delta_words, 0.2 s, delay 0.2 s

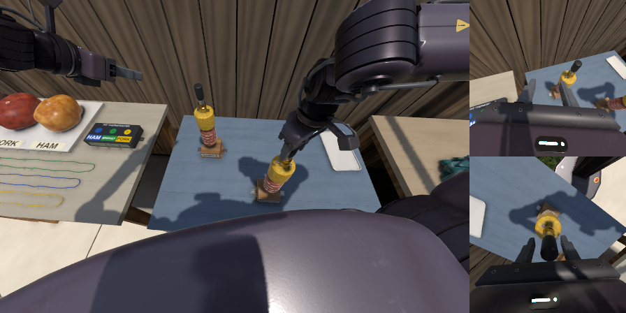R 161 368 237, 0 100 0, -84 0 -54, 52. L -285 249 409, 34 65 68, 90 0 -44, 48. Base. Camera 740, 0 86 51, 100 0 0

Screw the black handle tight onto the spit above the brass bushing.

R right 5 up 61 away 14 cw 2 open 12 L near 1 B500500500
